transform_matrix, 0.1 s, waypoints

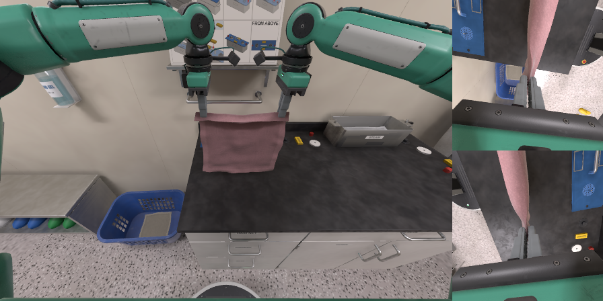R 569 -172 315, 1 1 -100, 100 0 1, 4. L 570 70 316, 1 1 -100, -100 0 -1, 4. Base. Head 0 41. Camera 140 0 537, 75 0 -66, 0 -100 0
right matrix: 0.004 1.000 0.010 0.569 1.000 -0.004 0.010 -0.172 0.010 0.010 -1.000 0.315; gripper: 0.004
left matrix: 0.001 -1.000 0.010 0.570 -1.000 0.000 0.008 0.070 -0.008 -0.010 -1.000 0.316; gripper: 0.004
base: 0.000 0.000 0.000
head: 0.002 0.720

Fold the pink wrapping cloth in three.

right matrix: 0.008 1.000 0.010 0.570 1.000 -0.008 0.003 -0.172 0.003 0.010 -1.000 0.315; gripper: 0.000
left matrix: -0.003 -1.000 0.010 0.570 -1.000 0.003 0.008 0.071 -0.008 -0.010 -1.000 0.316; gripper: 0.001
head: 0.009 0.719
